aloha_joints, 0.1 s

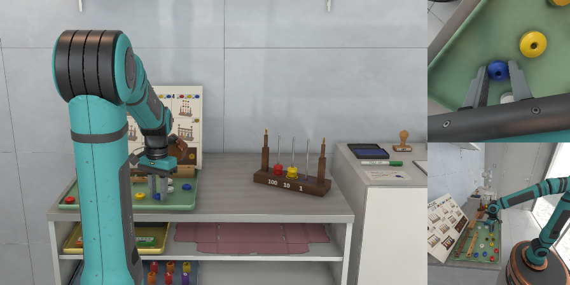R joints -13 -7 127 0 61 28, 522 103 19, -1 0 -100, 26 96 0, 28. Camera -659 -412 599, 91 27 -31, 28 -96 0
[-0.219, -0.122, 2.209, 0.001, 1.058, 0.486, 0.26]

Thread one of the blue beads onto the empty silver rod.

[-0.209, -0.137, 2.179, 0.001, 1.102, 0.475, 0.00]
